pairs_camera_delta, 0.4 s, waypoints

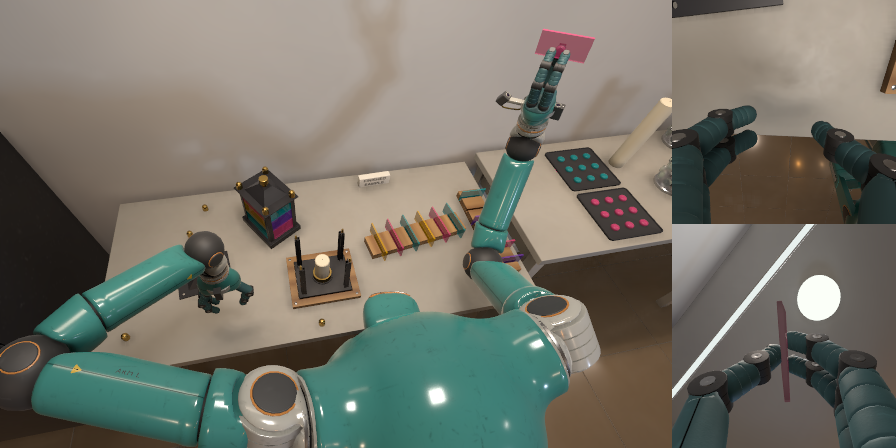R 399 -303 659, -16 -52 -84, -55 75 -37, 0, tips 0 -8 145, 12 7 146, -12 7 146. L -257 189 883, -4 60 80, 98 -13 14, 46, tips 0 32 145, 12 -31 147, -12 -31 147. Base. Camera 953, 3 -59 -80

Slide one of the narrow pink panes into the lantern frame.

R: position x=-58 y=+24 z=-12 rotation rx=+6.7 ry=+18.2 rz=-9.5 thumb thumb_x=+0 thumb_y=+26 thumb_z=-17 index index_x=+0 index_y=-23 index_z=-13 middle middle_x=+0 middle_y=-23 middle_z=-13 | L: position x=+0 y=+0 z=+0 grip=+1 thumb thumb_x=+0 thumb_y=+0 thumb_z=+0 index index_x=+0 index_y=+0 index_z=+0 middle middle_x=+0 middle_y=+0 middle_z=+0 | base forward=+0 left=+0 turn_left=+0.0
